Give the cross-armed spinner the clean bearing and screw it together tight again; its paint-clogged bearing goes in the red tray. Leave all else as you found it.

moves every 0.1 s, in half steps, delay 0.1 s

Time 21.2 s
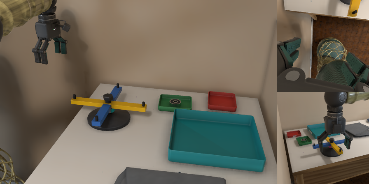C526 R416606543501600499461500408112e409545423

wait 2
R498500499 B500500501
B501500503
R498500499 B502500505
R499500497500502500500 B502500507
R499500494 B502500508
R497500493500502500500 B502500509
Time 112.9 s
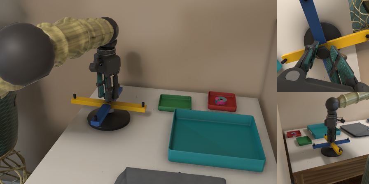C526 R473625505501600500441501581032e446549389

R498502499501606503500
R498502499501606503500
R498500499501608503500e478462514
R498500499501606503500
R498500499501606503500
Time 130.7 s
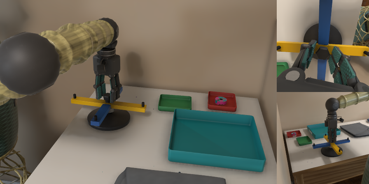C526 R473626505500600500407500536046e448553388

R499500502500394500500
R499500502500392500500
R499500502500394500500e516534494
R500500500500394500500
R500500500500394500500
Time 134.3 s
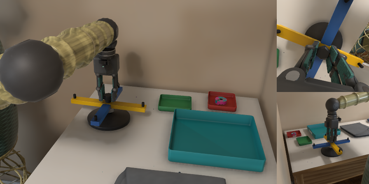C526 R473626505501600500402501521032e450556388

R498500496499608504500
R498500496499608504500
R497500498499606504500e484470509
R497500498501606503500
R497500498501606503500
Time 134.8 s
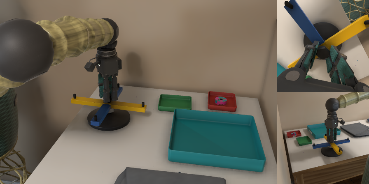C526 R473626505501600500467500594032e445547390

R497500498501606503500
R497500498501606503500e478462514
R497500498501606503500
R498498499501606503500
R498498499501608503500e471456521
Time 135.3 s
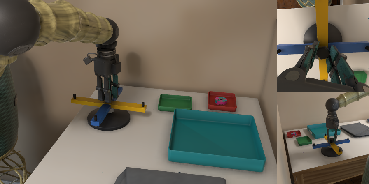C526 R473627505501600500561500579032e439536394

R498498499502608501500
R498498499500586500500
R500498500500544500500
R500498500
hold
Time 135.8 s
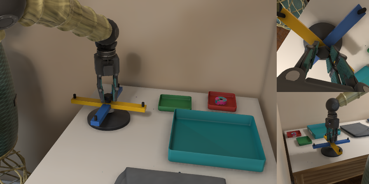C526 R473627505500600500598500521032e432525400

hold
R500498500500500500514
hold
hold
hold
R499500502500480500500
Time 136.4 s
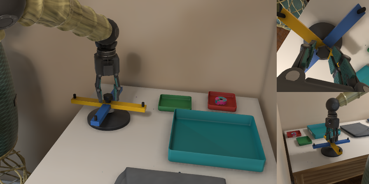C526 R473626505500600500598500520046e432525400

R499500502500440500500e523534480
R500500500500410500500
R500502500500400500500
R499502502500400500500
R499500502500400500500e529548479
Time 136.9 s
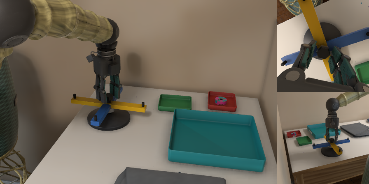C526 R473626505500600500570500571046e438533395

R500500500500400500500
R500502500500400500500
R499500502500400500500
R499500502500398500500
R500500500500400500500e521542487
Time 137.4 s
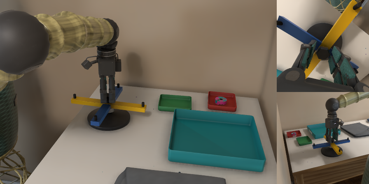C526 R473626505500600500483500599046e444545391

R500500500500400500500
R499500502502400501500
R499500502502400501500
R499500502500398500500
R500502500500398500500
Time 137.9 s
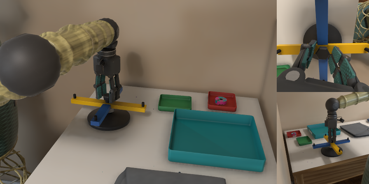C526 R473626505500600500410500544046e449554388

R499502502500400500500e518534495
R499500502501400498500
R499500502502400501500
R499500502500400500500
R500500500500400500500
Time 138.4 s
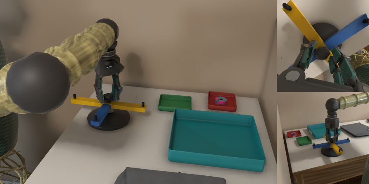C526 R473626505500600500412500452046e453562387

R500500500500400500500e512530496
R500500500500420500500
R499500502500458500500
hold
hold
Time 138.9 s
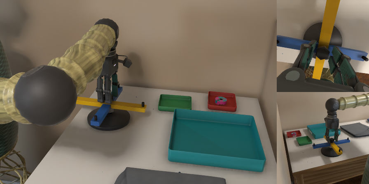C526 R473626505500600500469500405046e455568386

R500500500500500500476
hold
hold
hold
hold
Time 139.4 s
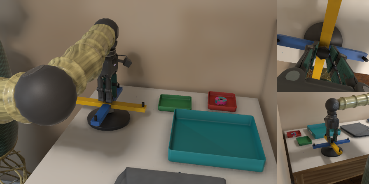C526 R473626505500600500469500405032e455568386

hold
R500500500500520500500
R500500500500560500500
R500500500500592500500
R498500499500602500500e489476502
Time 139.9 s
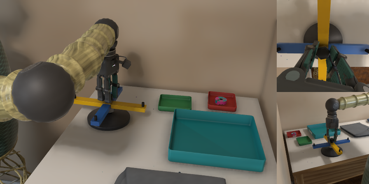C526 R473626505500600500443500418032e455566386

R498500499499602502500
R499500497499604502500
R498500499499604502500
R498500499499604502500e488474504
R498500499499602502500
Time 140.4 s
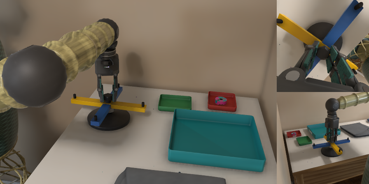C526 R473627505500600500400500500032e451559387

R498500499499602502500
R497500498499604502500
R497500498499604502500e484470509
R497500498499604502500
R497500498499604502500
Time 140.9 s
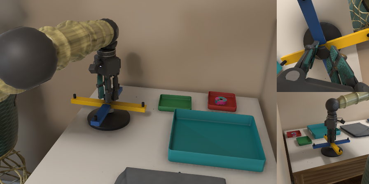C526 R473627505501600500443500582032e447551389

R497500498501604503500
R497498498501602503500e482468509
R498498499501602503500
R498498499501604503500
R498498499501604503500
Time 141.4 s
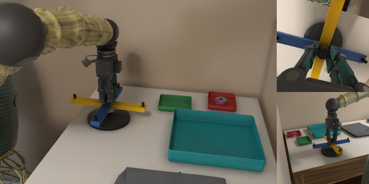C526 R473627505501600500535500594032e442540392

R498498499501604503500e473460518
R498498499502596501500
R498498499500576500500
R500498500500560500500
R500498500500548500500
